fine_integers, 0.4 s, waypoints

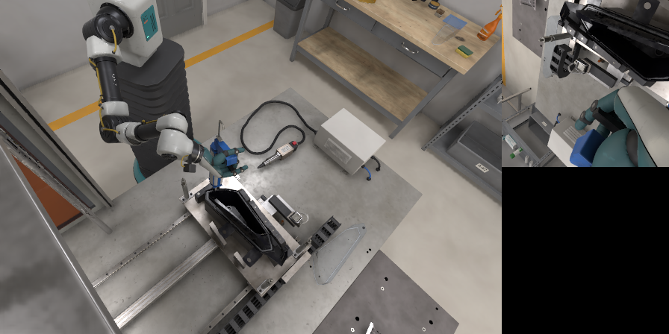R 622 -399 450, 74 67 1, 28 -29 -92, 27, tips 11 12 125, 24 71 128, 5 35 101, -10 39 108, -29 62 111. Base. Camera 732 -839 1182, -9 50 -86, 93 35 11
62244,-39879,45006,-16085,3460,-9765,2671,1064,1166,12530,2368,7134,12829,511,3539,10072,-1020,3857,10816,-2932,6160,11103,0,0,0

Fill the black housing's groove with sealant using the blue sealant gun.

62184,-39880,45106,-16154,3608,-9609,1269,1004,2425,12543,2340,6972,12795,512,2963,9357,-988,3750,10747,-2735,5563,11003,-3,5,1
